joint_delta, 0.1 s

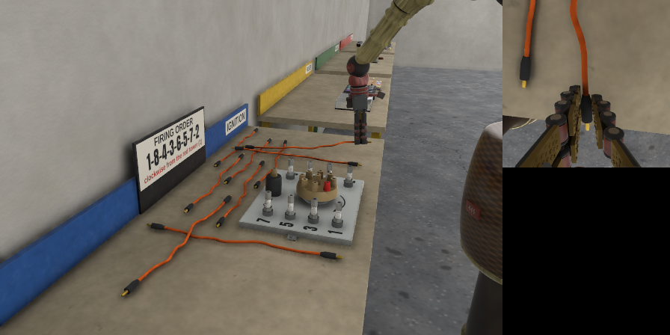R joints 64 51 23 64 -9 46 -49, 311 -637 79, -13 1 -99, -15 -99 0, 13. Torso joints 394. Base. Camera 768 899 572, -2 -93 -37, -100 2 1

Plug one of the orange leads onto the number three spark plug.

R483427507557514519474487 B500500500
